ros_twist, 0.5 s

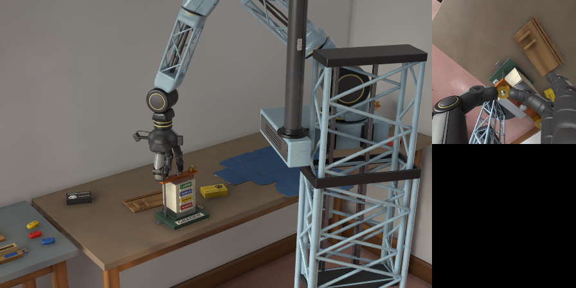R 230 545 166, 0 1 -100, 91 -41 0, 19, tips 0 -23 157, 30 95 176, 0 18 159, -30 96 176. Base. Camera -1707 788 1078, 90 -20 -38, -21 -98 0

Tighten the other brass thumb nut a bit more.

twist: {linear: {x: 0.000, y: 0.000, z: 0.000}, angular: {x: 0.00, y: 0.00, z: 0.00}}
gripper: {position: 0.026}
thumb: {thumb_x: 0.000, thumb_y: -0.036, thumb_z: 0.014}
index: {index_x: 0.000, index_y: 0.000, index_z: 0.000}
middle: {middle_x: 0.000, middle_y: 0.054, middle_z: 0.027}
ring: {ring_x: 0.000, ring_y: 0.003, ring_z: -0.001}
cmd_vel: {linear: {x: 0.000, y: 0.000}, angular: {z: 0.000}}
